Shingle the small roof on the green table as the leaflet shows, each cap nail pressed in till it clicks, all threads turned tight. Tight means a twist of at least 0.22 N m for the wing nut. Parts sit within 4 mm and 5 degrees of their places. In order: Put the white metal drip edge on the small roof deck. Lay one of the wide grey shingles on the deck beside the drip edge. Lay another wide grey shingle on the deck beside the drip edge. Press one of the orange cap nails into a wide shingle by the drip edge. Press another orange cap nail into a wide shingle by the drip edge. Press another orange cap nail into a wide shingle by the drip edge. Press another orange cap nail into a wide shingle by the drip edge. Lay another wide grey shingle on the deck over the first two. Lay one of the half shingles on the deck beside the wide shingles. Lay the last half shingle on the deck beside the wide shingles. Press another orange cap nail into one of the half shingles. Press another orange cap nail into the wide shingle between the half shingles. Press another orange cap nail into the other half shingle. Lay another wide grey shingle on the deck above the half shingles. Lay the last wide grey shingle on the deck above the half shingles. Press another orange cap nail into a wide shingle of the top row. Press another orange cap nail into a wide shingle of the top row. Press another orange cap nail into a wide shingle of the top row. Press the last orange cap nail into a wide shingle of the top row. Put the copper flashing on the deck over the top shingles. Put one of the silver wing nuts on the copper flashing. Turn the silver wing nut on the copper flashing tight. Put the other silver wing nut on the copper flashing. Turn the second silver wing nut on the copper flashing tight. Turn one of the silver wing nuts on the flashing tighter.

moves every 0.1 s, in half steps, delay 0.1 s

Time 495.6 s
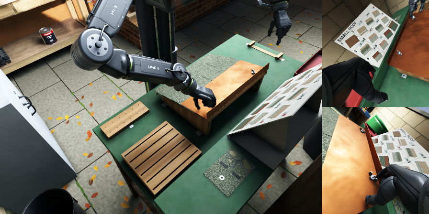C550 R530668387513598486599487499029t513513605i513572605m505536562r492534556l482533550e444584371 L615646464499600500482500598041t513497604i513424605m505464562r492466555l482468550e613568553

Ri500488499
Ri500487499
Ri500486499
Ri501485499
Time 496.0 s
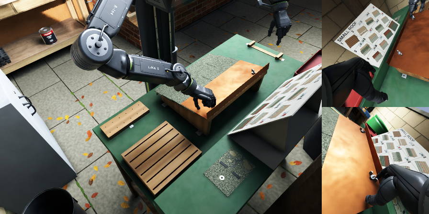C550 R530668387513598486599487499028t513513605i512571605m505536562r492534556l482533550e444584371 L615646464499600500482500598041t513497604i513424605m505464562r492466555l482468550e613568553

Ri501485499
Ri501484499
Ri501484499 L492496498
Ri501483498
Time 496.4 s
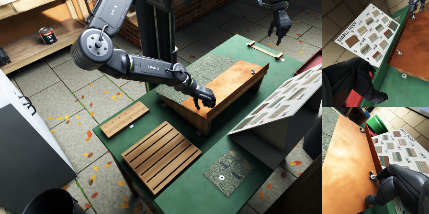C550 R530668387513598486599487499027t513513605i512569605m505536562r492534556l482533550e444584371 L615646464499600500482500598041t513497604i513424605m505464562r492466555l482468550e613568553

hold
Ri502483498
hold
hold
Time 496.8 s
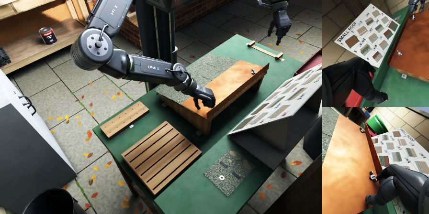C550 R530668387513598486599487499026t513513605i512567605m505536562r492534556l482533550e444584371 L615646464499600500482500598041t513497604i513424605m505464562r492466555l482468550e613568553

Ri503483497
R491502504
R488502510
R484504517
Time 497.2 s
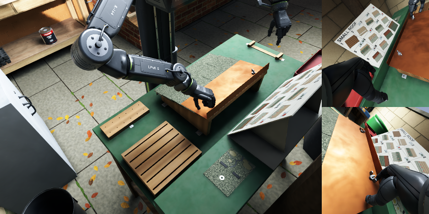C550 R530668387513598485599487499026t513513605i513566605m505536562r492534556l482533550e444584371 L615646464499600500482500598041t513497604i513424605m505464562r492466555l482468550e613568553

R481504520
R480504526i503483497
R481506531i504481497
R485504531
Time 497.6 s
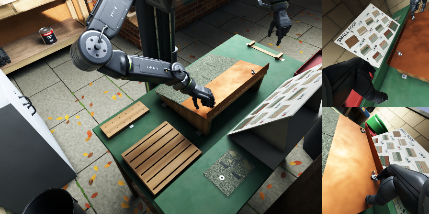C550 R529668388513598485599487498028t513513605i510570605m505536562r492534556l482533550e443585372 L615646463499600500482500598041t513497604i513424605m505464562r492466555l482468550e613568553

R487504530i505477497
Ri505476497
Ri505474496 L496498507
Ri506473496
